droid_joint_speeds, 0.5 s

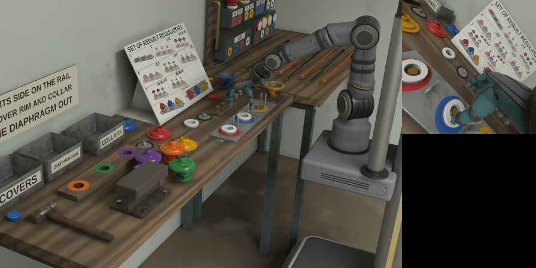R joints 47 -11 57 128 4 22 10, 447 80 68, 0 0 -100, 100 -2 0, 65, tips 12 0 104, 20 78 106, 5 77 105. Torso joints 405. Base. Camera -238 1887 850, 38 -82 -42, -90 -44 4

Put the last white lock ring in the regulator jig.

[-0.25, 0.89, 0.23, -0.49, -1.67, 0.35, 1.27, 0.18, 0.000, 0.000, 0.000, 0.000, 0.000, 0.000, 0.000, 0.000, 0.000, 0.000, 0.000, 0.000, 0.000]
